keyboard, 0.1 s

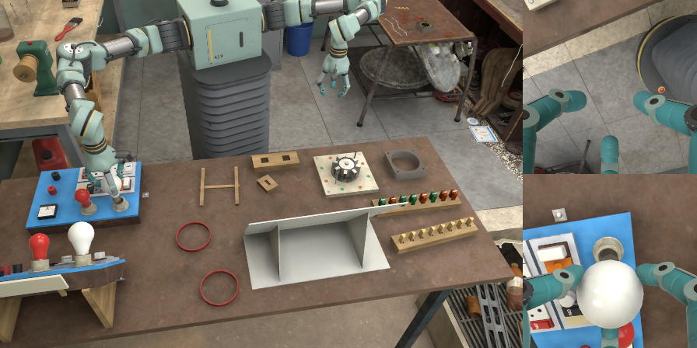R -450 939 833, 1 100 0, -51 0 -86, 53, tips 0 -34 146, 30 17 146, -30 17 146. L 265 897 1258, 0 100 2, -95 1 -31, 50, tips 0 33 147, 29 -16 147, -28 -16 146. Base. Camera 1903, 0 73 68, 100 -1 0

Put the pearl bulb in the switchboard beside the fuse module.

R> w1 x15 L> x1
